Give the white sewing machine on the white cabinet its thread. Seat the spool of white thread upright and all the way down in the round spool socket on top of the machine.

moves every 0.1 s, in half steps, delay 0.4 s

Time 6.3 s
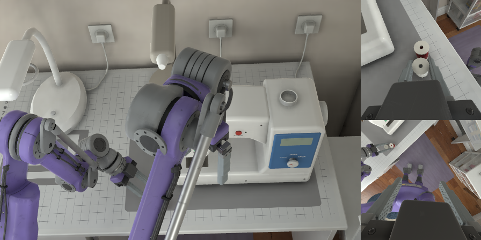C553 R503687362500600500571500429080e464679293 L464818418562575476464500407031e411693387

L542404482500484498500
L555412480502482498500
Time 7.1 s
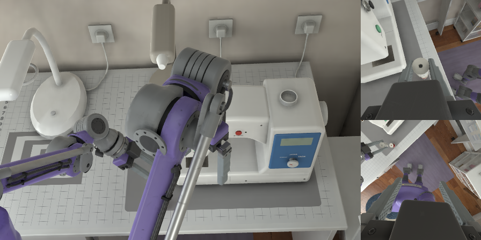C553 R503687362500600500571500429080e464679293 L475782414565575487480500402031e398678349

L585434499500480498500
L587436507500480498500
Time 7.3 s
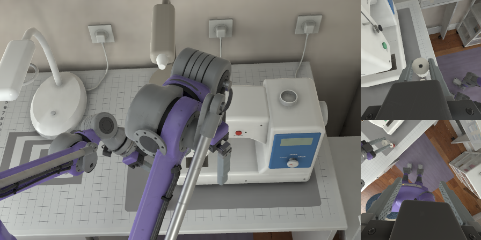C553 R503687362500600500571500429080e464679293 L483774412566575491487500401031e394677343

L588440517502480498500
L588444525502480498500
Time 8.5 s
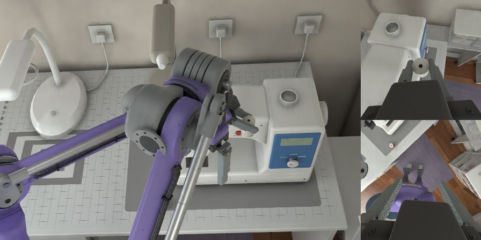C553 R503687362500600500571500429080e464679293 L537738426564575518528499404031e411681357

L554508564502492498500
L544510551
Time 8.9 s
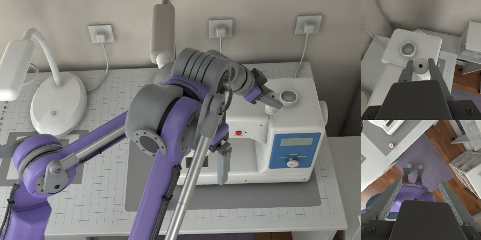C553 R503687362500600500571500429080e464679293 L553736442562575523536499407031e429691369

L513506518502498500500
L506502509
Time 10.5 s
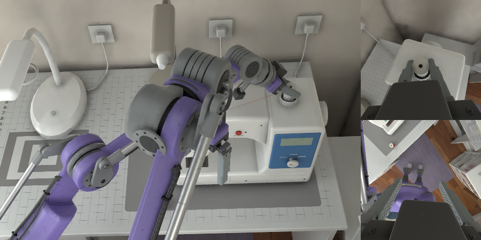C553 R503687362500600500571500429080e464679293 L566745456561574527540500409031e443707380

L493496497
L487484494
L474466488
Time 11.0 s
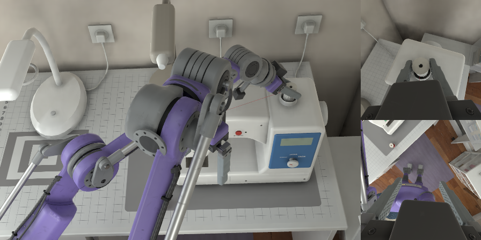C553 R503687362500600500571500429080e464679293 L566745456561574527540500409044e443708380

L443432476
L448438479
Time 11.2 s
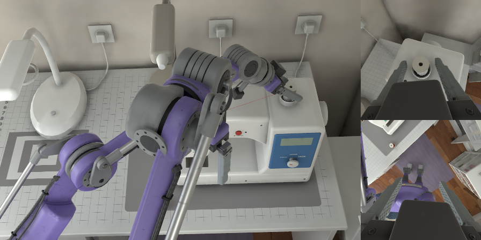C553 R503687362500600500571500429080e464679293 L565744455561574527540499409060e442706379

L458450483
L473466486
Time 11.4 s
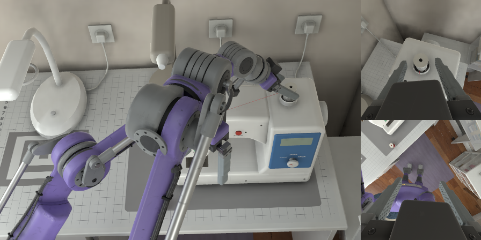C553 R503687362500600500571500429080e464679293 L561739453561574527540500409060e439701377

L484480491
hold
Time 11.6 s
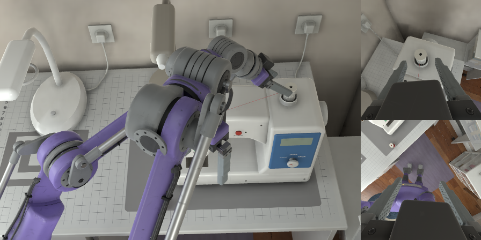C553 R503687362500600500571500429080e464679293 L555731451561574527540500409060e433696374

L498498500
hold
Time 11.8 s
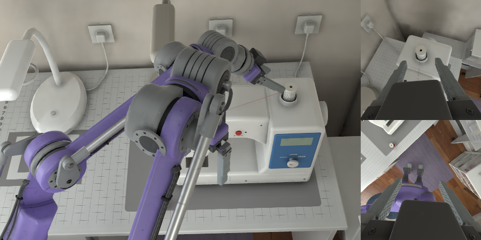C553 R503687362500600500571500429080e464679293 L550726449561574527540500409060e429693371

L500500500
hold
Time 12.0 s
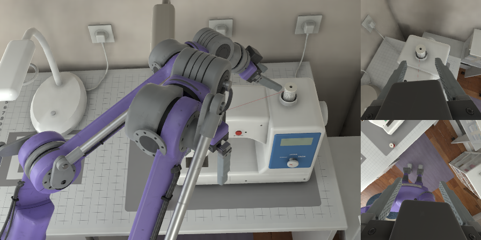C553 R503687362500600500571500429080e464679293 L548723448561574527540499409060e428691370

hold
hold
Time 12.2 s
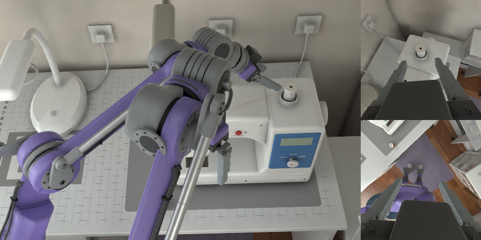C553 R503687362500600500571500429080e464679293 L548723448561574527540499409060e428691370

hold
hold
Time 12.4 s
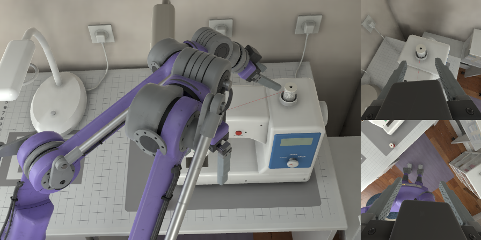C553 R503687362500600500571500429080e464679293 L548723448561574527540499409060e428691370

hold
hold
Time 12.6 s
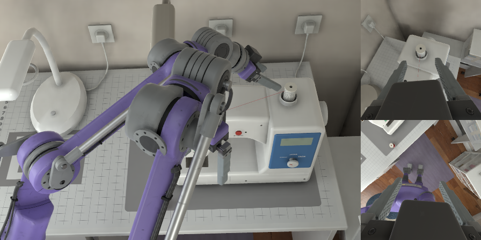C553 R503687362500600500571500429080e464679293 L548723448561574527540499409060e428691370

hold
hold
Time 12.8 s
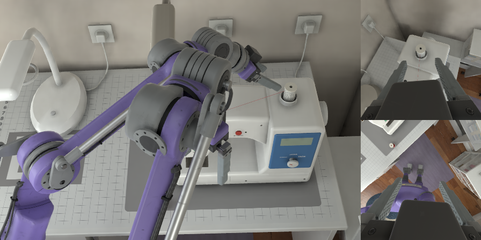C553 R503687362500600500571500429080e464679293 L548723448561574527540499409060e428691370

hold
hold
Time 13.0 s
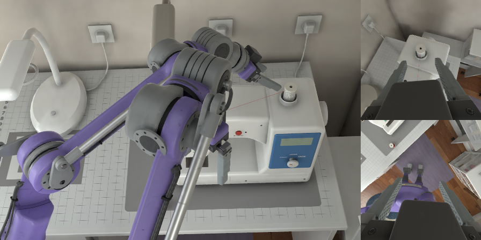C553 R503687362500600500571500429080e464679293 L548723448561574527540499409060e428691370

done
